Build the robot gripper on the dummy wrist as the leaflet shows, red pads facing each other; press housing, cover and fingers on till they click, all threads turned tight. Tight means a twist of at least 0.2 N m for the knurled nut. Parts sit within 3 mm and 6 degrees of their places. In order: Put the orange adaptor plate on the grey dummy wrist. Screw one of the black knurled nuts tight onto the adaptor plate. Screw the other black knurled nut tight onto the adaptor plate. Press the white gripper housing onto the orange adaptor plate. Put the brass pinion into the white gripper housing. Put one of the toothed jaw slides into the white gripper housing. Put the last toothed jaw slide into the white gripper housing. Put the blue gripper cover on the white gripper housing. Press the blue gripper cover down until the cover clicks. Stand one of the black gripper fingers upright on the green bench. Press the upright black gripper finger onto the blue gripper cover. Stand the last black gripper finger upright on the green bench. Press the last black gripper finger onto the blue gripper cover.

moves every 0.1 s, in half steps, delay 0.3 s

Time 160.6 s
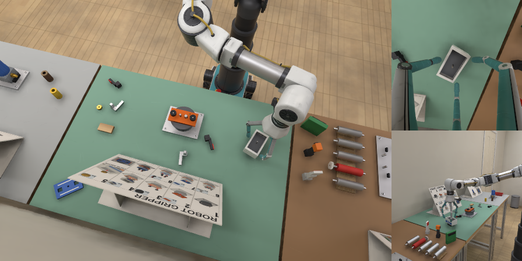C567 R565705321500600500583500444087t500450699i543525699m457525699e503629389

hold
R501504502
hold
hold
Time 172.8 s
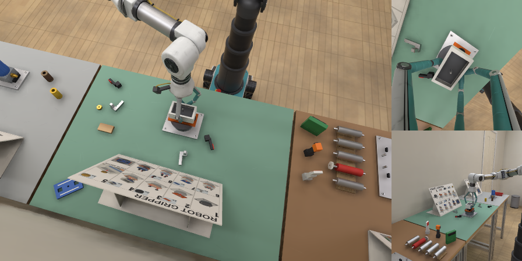C567 R492696352501600499521501598047t500453697i504520693m492520694e436618426

R503472501t500483501i534507505m469507504
R501468502t500492501i524505503m479504503
R503468501t500501501i513502502m489501502
R503470501t500505501
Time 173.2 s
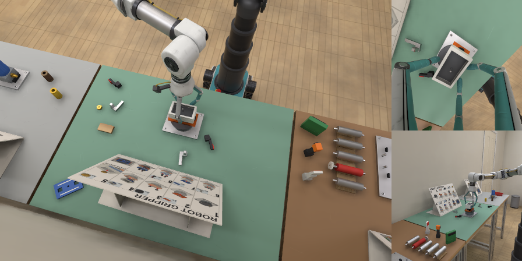C567 R492694353501600499521500598084t500439699i532525698m466525698e435617426

R504476503t500505500m498500500
R503482501t500505500i501499500
Rt500505500
R503494501t500504500
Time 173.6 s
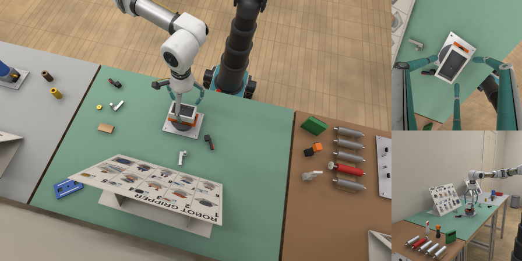C567 R492689353501600499521500598098t500440700i545528700m455527700e435615426

Rt500503500
hold
hold
hold
hold
